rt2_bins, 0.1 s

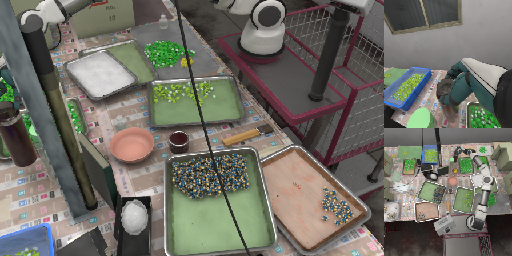R 1146 24 248, 7 66 -74, 100 -5 5, 47, tips 15 17 124, 24 78 125, 7 79 125, -10 43 56. Camera 985 873 887, -29 -64 -71, -91 40 0

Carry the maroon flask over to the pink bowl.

0 114 117 130 128 128 128 170 128 128 128 128 128 128 128 128 128 128 128 128
